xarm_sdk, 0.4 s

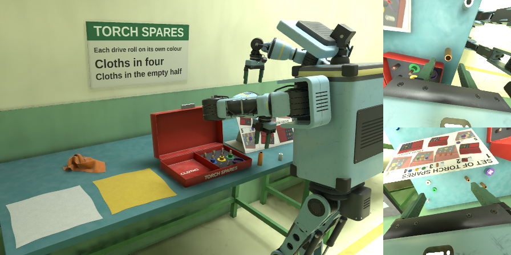R 580 -117 359, 1 0 -100, 0 100 0, 110. L 283 94 114, 1 1 -100, -100 0 -1, 55. Base. Camera -646 1194 665, 77 -55 -32, -58 -82 4
right.set_servo_cartesian([579.5, -117.3, 359.2, 179.7, 0.8, -179.9])
right.set_gripper_position(850)
left.set_servo_cartesian([282.6, 94.0, 114.0, -179.5, 0.3, -90.2])
left.set_gripper_position(426)
base.move(0.0, 0.0, 0.0)

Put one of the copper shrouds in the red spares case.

right.set_servo_cartesian([579.5, -117.2, 359.2, 179.7, 0.8, -179.9])
left.set_servo_cartesian([281.5, 93.6, 100.1, -179.4, 0.1, -90.1])
base.move(-0.1, 0.0, 0.0)
